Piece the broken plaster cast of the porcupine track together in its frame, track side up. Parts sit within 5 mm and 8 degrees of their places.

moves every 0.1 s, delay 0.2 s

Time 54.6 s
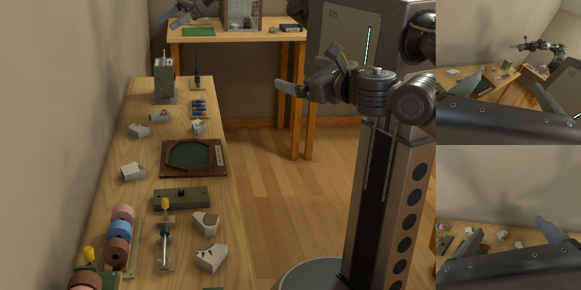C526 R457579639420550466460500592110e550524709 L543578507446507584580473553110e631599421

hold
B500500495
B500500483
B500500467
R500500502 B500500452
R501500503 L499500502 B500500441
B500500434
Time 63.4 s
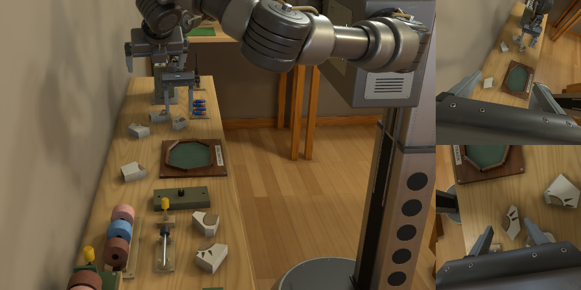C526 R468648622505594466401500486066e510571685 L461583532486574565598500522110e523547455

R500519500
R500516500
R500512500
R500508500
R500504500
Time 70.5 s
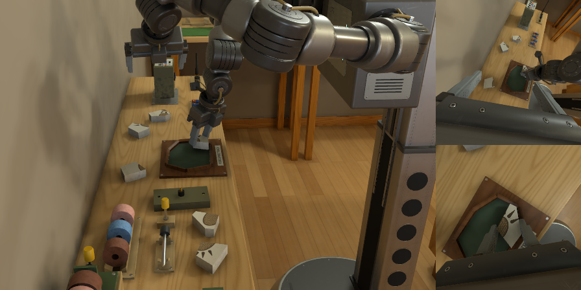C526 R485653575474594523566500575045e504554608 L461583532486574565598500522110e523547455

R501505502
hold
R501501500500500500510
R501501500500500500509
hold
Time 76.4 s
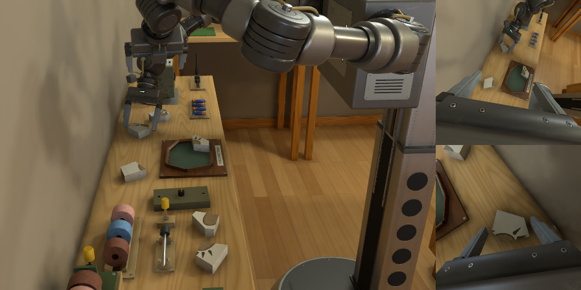C526 R436656606483584448405500530091e501568665 L461583532486574565598500522110e523547455

R500500500500500500460
R501500500500500500460
hold
R500500500500500500460
R500500500500500500490
R500493500500500500490
R500481500500500500490
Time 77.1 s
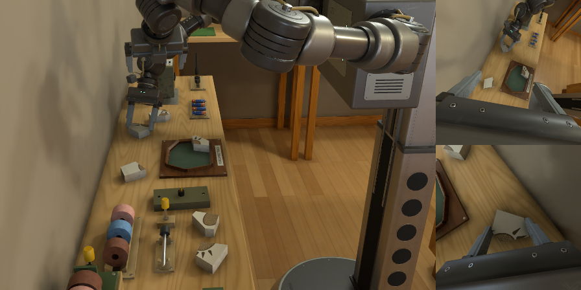C526 R436656606483584448405500530069e501568664 L461583532486574565598500522110e523547455

R503470497500503500500
R510467492500508500500
R516474487500513500500
R520486483500517500500
R522496481500519499500
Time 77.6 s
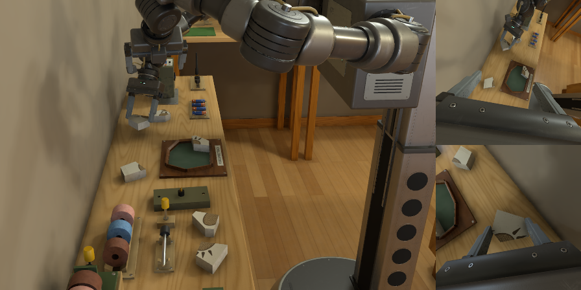C526 R438645604479584449407499537069e503559670 L461583532486574565598500522110e523547455

R522499481500519499500
R522500481500519500500
R523500481500520500500
R523500481500520500500
R523500481500520500500
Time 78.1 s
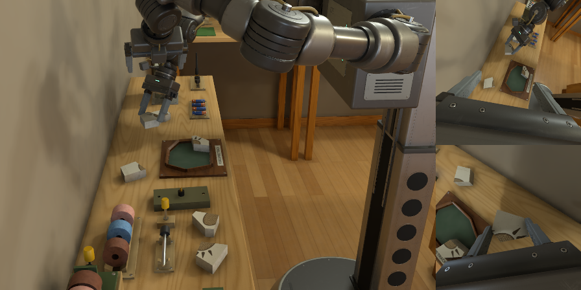C526 R449644594464584459425500566069e503557670 L461583532486574565598500522110e523547455

R523500481500519500500e493494472
R523500482500519500500e493493467
R523499482500520500500e493495461
R524500482500520500500
R523500482500520499500
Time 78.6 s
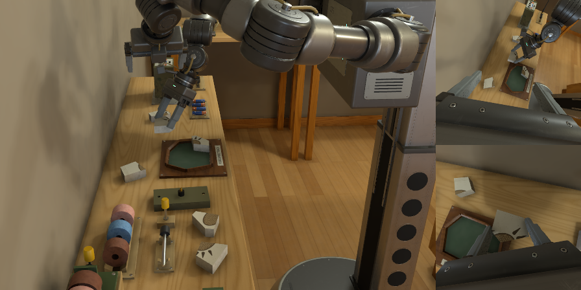C526 R460644585452584473451500587069e500556656 L461583532486574565598500522110e523546455

R523500482500520499500
R520501485500517500500
R516504489501513500500
R510506494500508500500
R505507497500504500500
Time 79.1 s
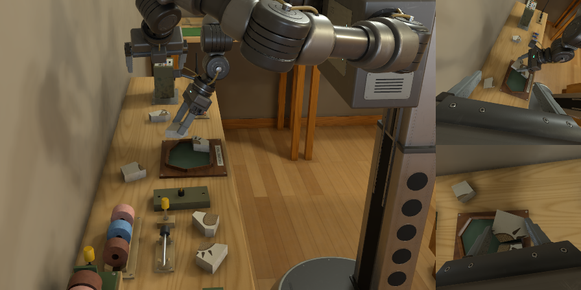C526 R471644576447584489481500598069e498555634 L461583532486574565598500522110e523546455

R501506500
hold
hold
hold
hold
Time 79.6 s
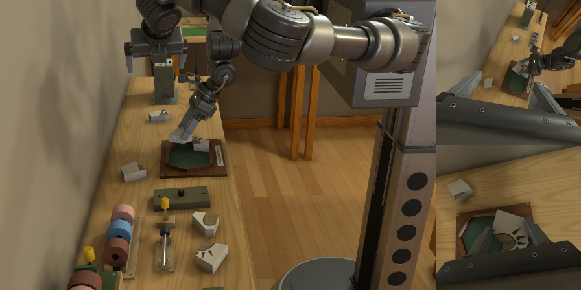C526 R473647575446584493486500599069e498557631 L461583532486574565598500522110e523546455

R501501501
hold
R501503501
R500504501
R500505500
R500505500
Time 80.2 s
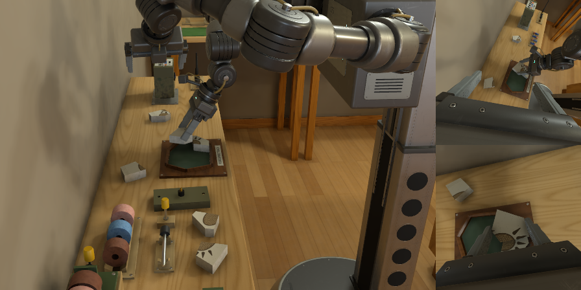C526 R473648575446584493486500599069e498558631 L461583532486574565598500522110e523546455

R501505500
R501505500
R500505500
R500505500
R501505500
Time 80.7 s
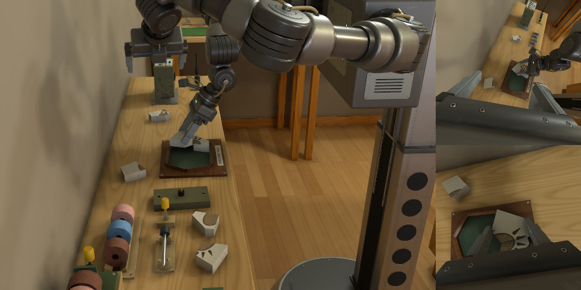C526 R473651575446584493486500599069e498560631 L461583532486574565598500522110e523546455

R501505500
R501505499
R501505499500501500500
R501505500
R500504501
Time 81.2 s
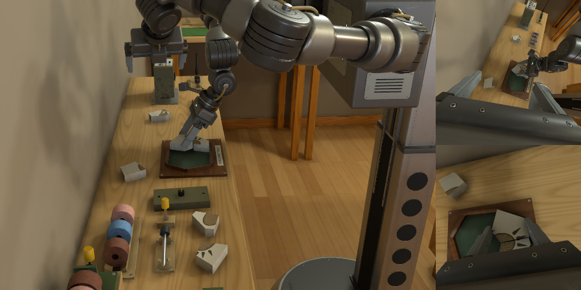C526 R473653575446584493487500599069e498563630 L461583532486574565598500522110e523546455

R500503501
R500502501500500500510
R500502501500500500509
hold
hold
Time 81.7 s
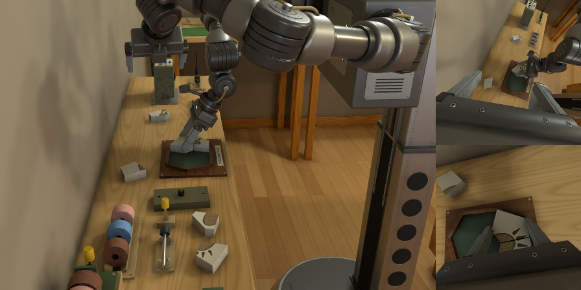C526 R473655575446584493487500599080e498564630 L461583532486574565598500522110e523546455

hold
hold
R500488500500500500511 L496509501498498500466
R499476502500501500500 L492521503496497499500
R496468510500505498500e501471507 L488535505494496498500
R493470519500509495500e502465509 L484544506493494497500
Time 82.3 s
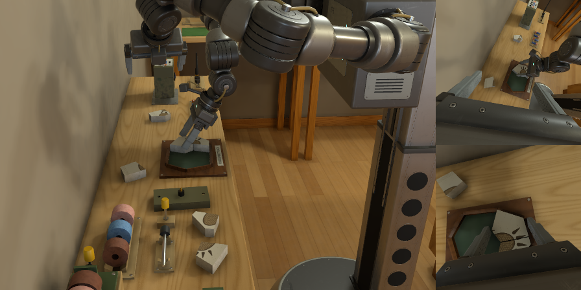C526 R473650575446584493488500599082e498560631 L460587532485576563597500524095e522548456

R489481527500514493500e502470512 L481550506492493496500
R487493532500517491500e501484515 L481553506491492496500
R487500534500517490500e500495518 L480554506491492497500
R486501534500517491500 L480555506491492497500
R487501534499518491500 L481554507490493497500
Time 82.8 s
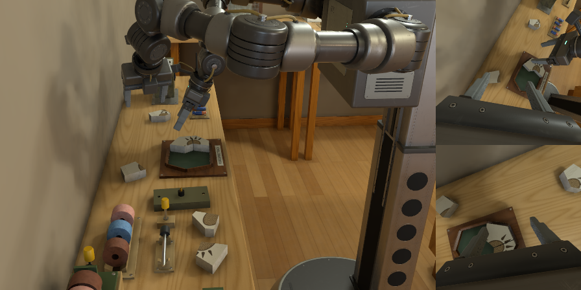C526 R468642589457590505511500599089e499549638 L451612535483585550594498535076e514555467

R488501533498518491500 L481552506490493497500
R488501533497517491500 L482551506491493497500
R487500533497517492500 L483549506492493497500
R487500533496518492500 L487541504494494498500
R487500532496518492500e502497516 L492530502496496499500
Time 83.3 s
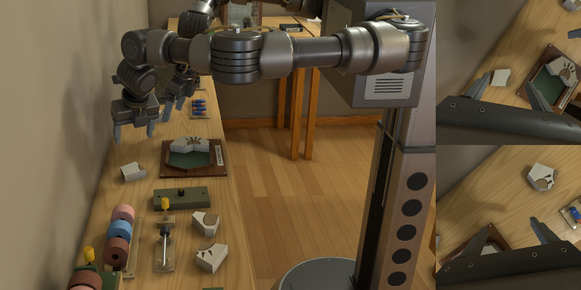C526 R462643606474596512541500591089e499551649 L442639539483593534589499546076e507565486

R488500531496517492500e502495513 L496519501
R487499530495517493500e502497513 L499511500
R487500531494518493500
R487501531494517494500 L500502500
R487500530494517494500
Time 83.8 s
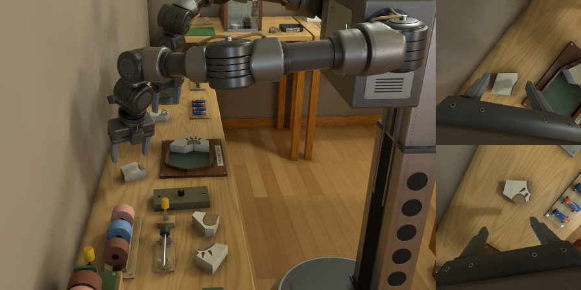C526 R456643622490599509567500574089e500550657 L439648539483594530587500549076e506570493

R488500527494516495500
R490503521495513496500
R494508514497508497500
R497510508
R499508503
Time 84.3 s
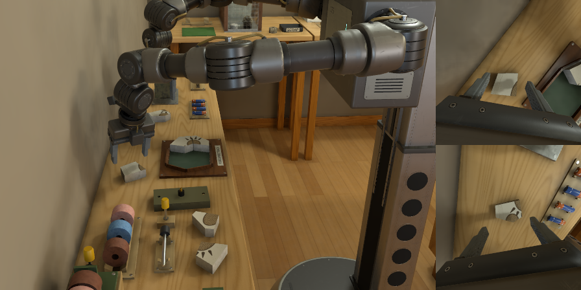C526 R450644634500600500583500556089e501555662 L439648539483594530587500549076e506570493

R500505500500501500500
hold
hold
R500499500
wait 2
L500507499
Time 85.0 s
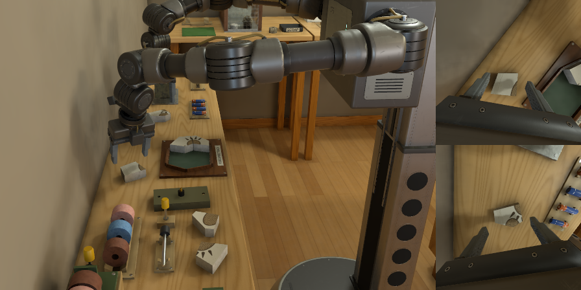C526 R450647635500600500584500555089e501556662 L439649539483594530587500549076e506570493

L501514498
L501518498
L500515499
L500511500
L501508500499500500500
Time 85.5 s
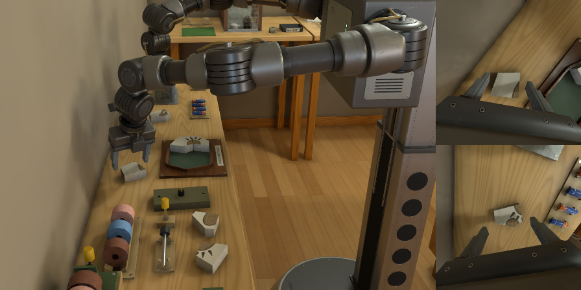C526 R450647635500600500584500555089e501556662 L439654539483594530587500549076e506574494

hold
L500502500
hold
L500500501500500500460
L500500501500500500460
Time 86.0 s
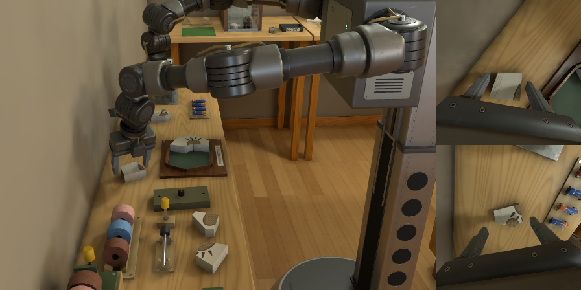C526 R450647635500600500584500555089e501556662 L439657539483594529587500549076e506575495

L500499500500500500460
L500500500500500500460
L500500500500500500460
L501499500500500500490
L501493500500500500490
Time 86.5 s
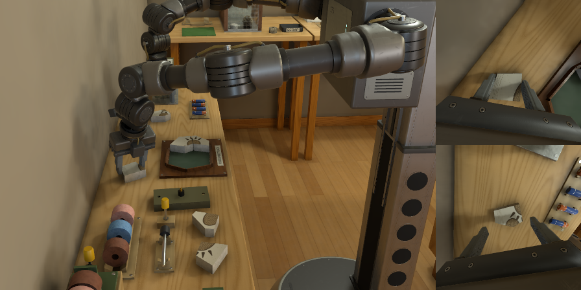C526 R450647635500600500584500555089e501556662 L439657539483594529587500550055e506575495

L500480500500500500490
L502473501500496500500
L506474501500489500500
L509482501500484500500
L510491502501481500500
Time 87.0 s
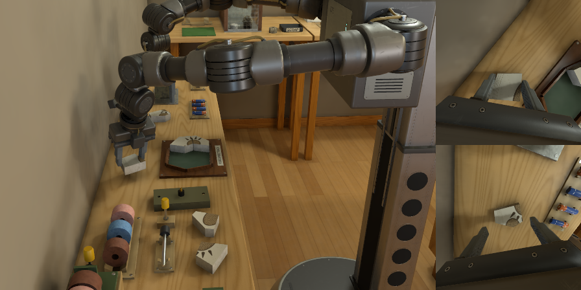C526 R450647635500600500584500555089e501556662 L440648539481594528583500555054e506570491

L510499502501480500500
L510501503500479500500
L510499503500480500500
L512499503500480500500
L512500502500480500500
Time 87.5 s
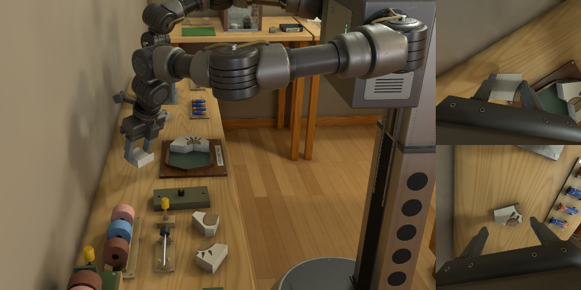C526 R450647635500600500584500555089e501556662 L445646540472594520560500580054e508572484

L512501502500479499500
L510500502500479499500
L511499502500480500500e497491507
L511499502499480500500e496482509
L512499502500480500500e496481510
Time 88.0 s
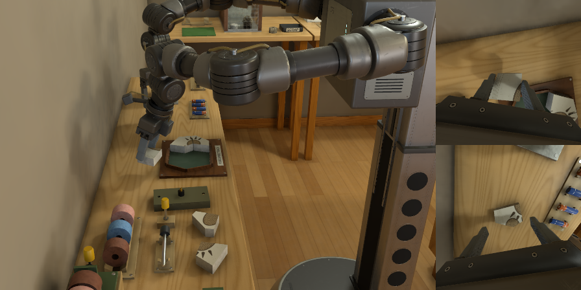C526 R450647635500600500584500555089e501556662 L451647541467594510528500596054e507573485

L512500503500479500500e495482513
L512500502500479500500e495480516
L512499502500480499500e495480519
L512498502500480499500e496480520
L513500502500479500500e497481521
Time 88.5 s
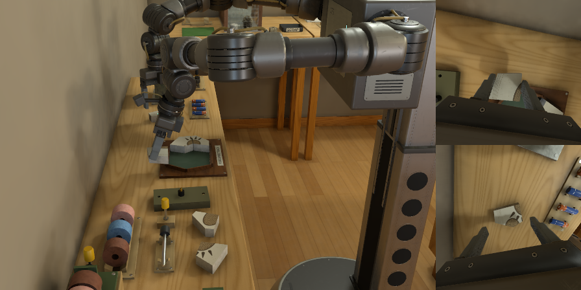C526 R450646635500600500584500555089e501556662 L457646542466594498492500600054e506563492

L512500501499479500500e498481522
L512499502500479500500e498483524
L512499502500480500500e499485522
L513499502500480500500e499489522
L513500502500480500500e500490521
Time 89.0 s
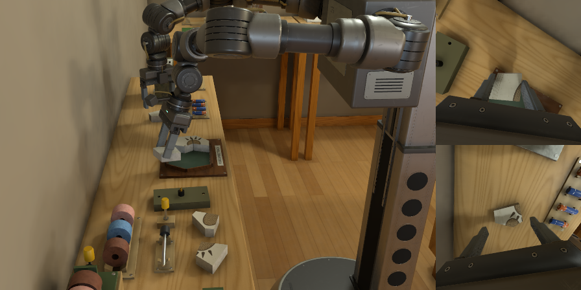C526 R450647635500600500584500555089e501556662 L463646543469594486457500590054e505554503

L513500502500479500500e501489521
L513499502500479500500e501491520
L514499503500479499500e501492522
L514499503500480499500e502489522
L513500502500480500500e502492520
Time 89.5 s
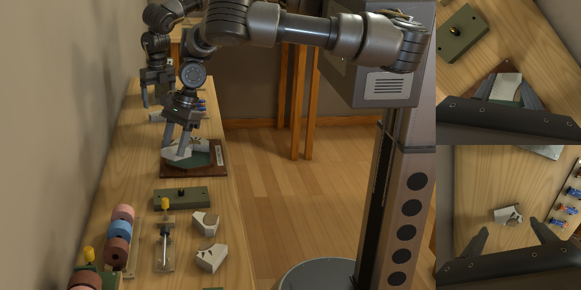C526 R450647635500600500584500555089e501556662 L469646544475594477431500572054e505550511

L513499502500480500500e502495516
L513500503500479500500e502497516
L514500503500479500500e502497514
L514499503500480500500
L514499503500480500500e501500509
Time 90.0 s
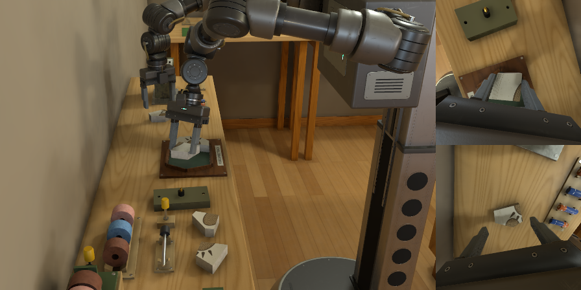C526 R450647635500600500584500555089e501556662 L476646545487594469408500539054e506547522

L514500503500480500500e502497512
L513500504500480500500e501500509
L513499503500480500500e500503505
L514499504500479499500e501500504
L512502503500482499500e501500505
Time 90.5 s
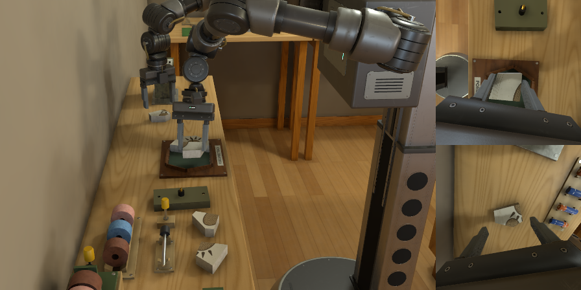C526 R450647635500600500584500555089e501556662 L483646547498594466400500505054e507547525

L509506502500486500500e500503504
L506509502500492500500e499507501
L503509501500496500500
L501507500
hold
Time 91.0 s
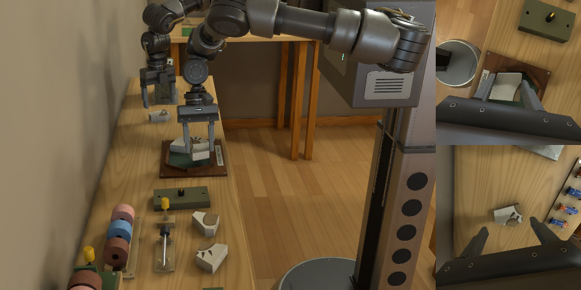C526 R450647635500600500584500555089e501556662 L487649548506594466401500484054e507549527

hold
hold
L500500500
L500501501
L500501501500499500500
L500502501
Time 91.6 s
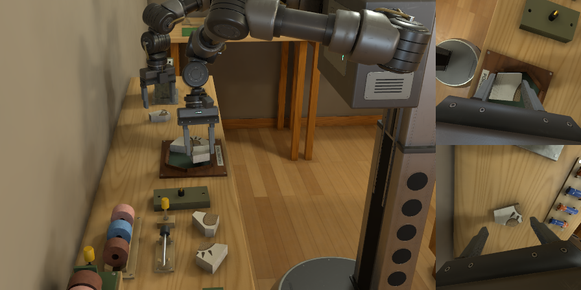C526 R450647635500600500584500555089e501556662 L487651548506594466401500484054e507550527

L501504501
L501505500
L500505500
L500505500
L501505500
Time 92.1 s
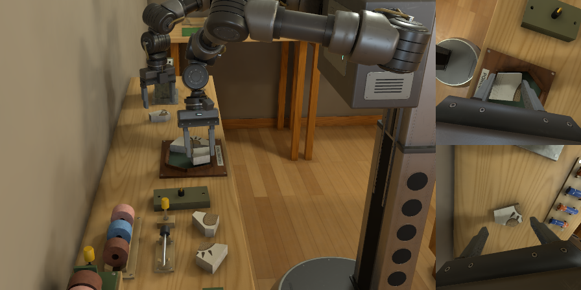C526 R450647635500600500584500555089e501556662 L487652548506594466401500483054e507551528

L501505499
L502504498
L501503499
L501502499500500500510
L501501500500500500509
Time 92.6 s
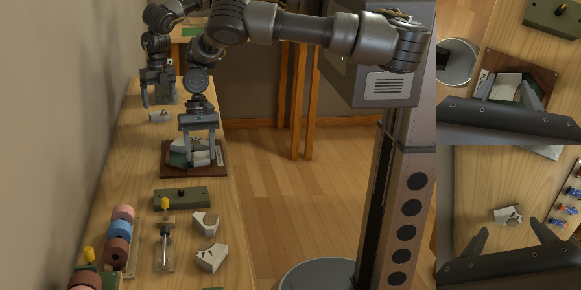C526 R450647635500600500584500555089e501556662 L487655548506594466401500483054e506553528

hold
hold
hold
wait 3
L500487499500500500515
L501475498500501500500
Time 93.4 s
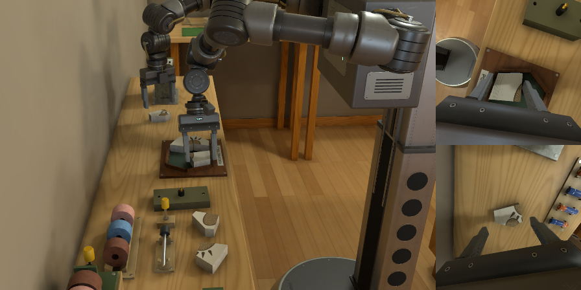C526 R450647635500600500584500555089e501556662 L488655548506594466401500483063e506553528

L501472491500507500500
L502479483499513500500
L502488476498517500500
L502495474498519500500
L502499473499520500500e501488480
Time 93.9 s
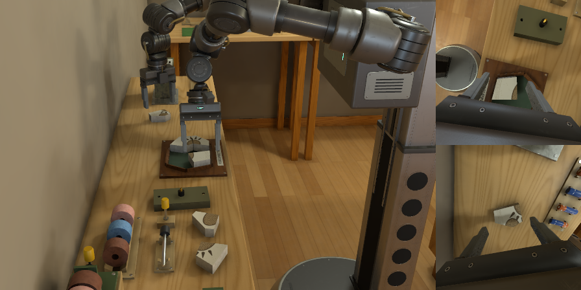C526 R450647635500600500584500555089e501556662 L488645542500594465400500498078e507544521

L502500473499520500500e502487481
L502500473498519500500
L502499474498519500500
L502499474498520500500
L502500474499520500500
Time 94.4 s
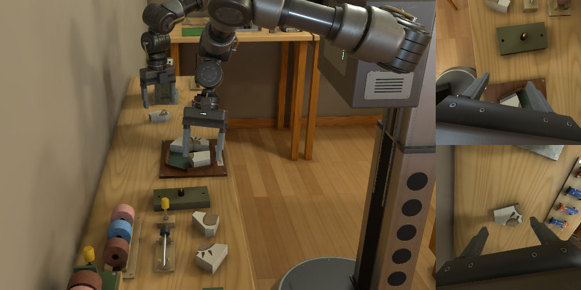C526 R450647635500600500584500555089e501556662 L489645528488592464405500532078e508538511

L502500473499520501500e502501467
L502500474499520501500e503504464
L502500474499520501500
L502500474498520501500
L502499475498520501500e508504459
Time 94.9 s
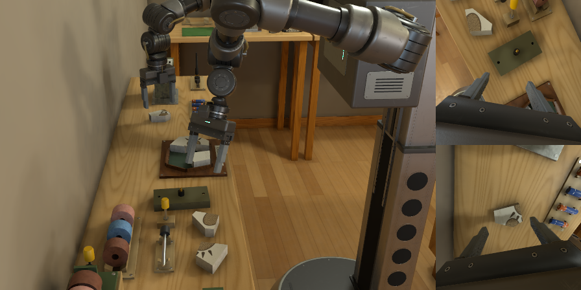C526 R450647635500600500584500555089e501557662 L489645515474592469423500563078e509537495

L503499476499520501500e510510454
L503500475499519501500e513511451
L502500474499519501500e517514449
L503501475499520501500e522514447
L503500476500520502500e528517443
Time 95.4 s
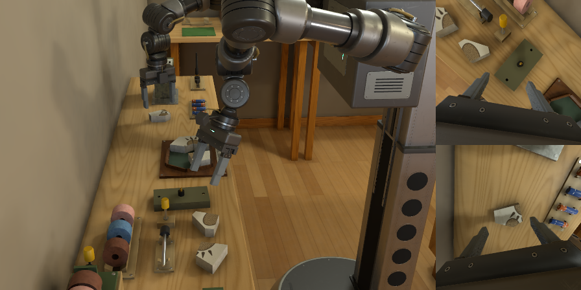C526 R450647635500600500584500555089e501556662 L490644502464590478449500586078e514541473

L503500476500520502500e535520440
L503499475500520502500
L503500475499520502500
L503499475499520502500
L503500477500521502500
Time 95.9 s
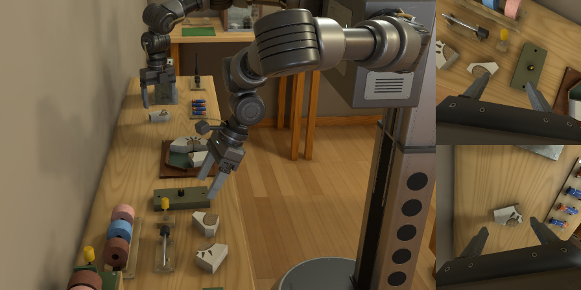C526 R450647635500600500584500555089e501556662 L491644490455589492481500598078e531550444

L503500476500521501500
L504500476500520501500
L504500478500519502500
L503503483501515502500
L502507488500511501500
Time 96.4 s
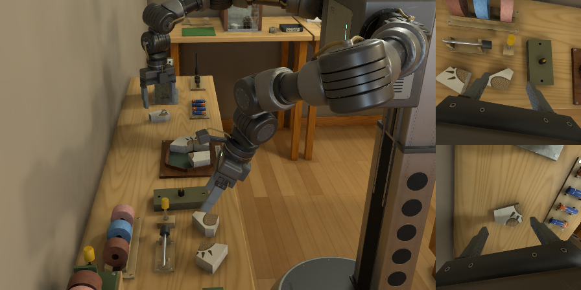C526 R450647635500600500584500555089e501556662 L493645478453588507516500599078e556557425

L501509494500506500500
L500508498
L500505500
hold
hold
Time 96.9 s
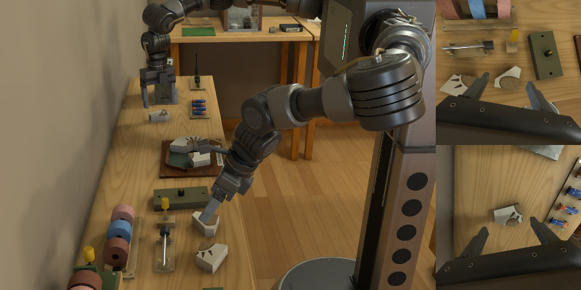C526 R450647635500600500584500555089e501556662 L493648474453588512526500597078e562560422

hold
L500507500
L501515500500501500500
L501518500
L501516500e500512500
L500512500
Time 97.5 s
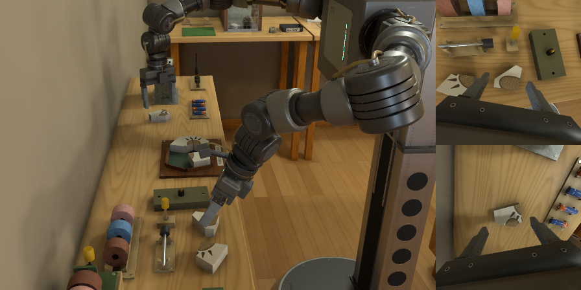C526 R450647635500600500584500555089e501556662 L493651474454588513526500597078e561562422

L500508499
L500503500
L501502501
hold
L500500500
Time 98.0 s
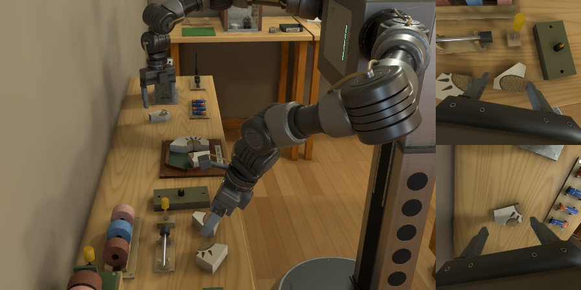C526 R450647635500600500584500555089e501556662 L493656474454588513526500596078e561566422

L500500500500500500460
L500500500500500500460
L500500500500500500460
L500499500500500500460
L500499500500500500460
L500499500500500500490
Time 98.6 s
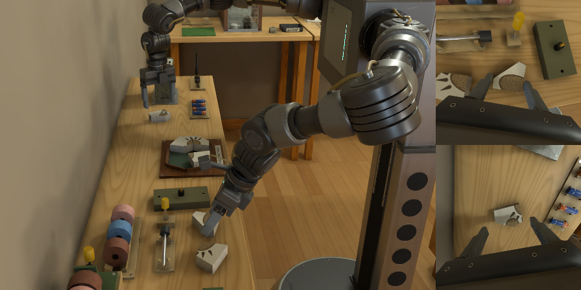C526 R450647635500600500584500555089e501556662 L493657474454588513526500596058e561566422

L500498500500500500490
L500488501500500500490
L500475502500499501500
L498463510500497500500
L495459522500495500500
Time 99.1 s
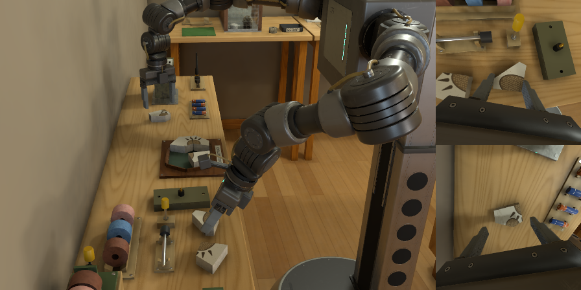C526 R450647635500600500584500555089e501556662 L493654474454588513526500596057e562564422

L490470536500493500500e457476522
L486485547499491500500
L484495553499489500500
L485499555500488500500
L486500555500488500500
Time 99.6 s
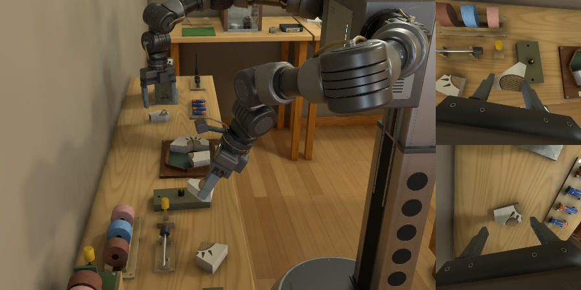C526 R450646635500600500584500555089e501556662 L490640487452587508517500599057e548555430

L486500554500488500500e442485571
L486499554500488500500
L486499554500489500500
L486499555500489500500
L486500554500488500500e475490576
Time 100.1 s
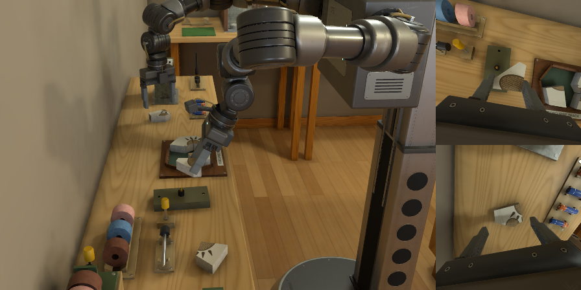C526 R450647635500600500584500555089e501556662 L482640517452588497494500600057e514548471

L487500551500489500500e483487574
L489502546500490501500e489493563
L492509533500493501500e493506544
L496516519501496500500e495514525
L498516508501498500500
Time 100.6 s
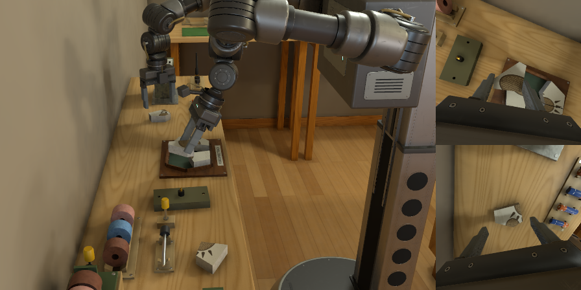C526 R450647635500600500584500555089e501556662 L477640541453587489477501597057e506545500

L499511502
L500505500
hold
hold
L500500499
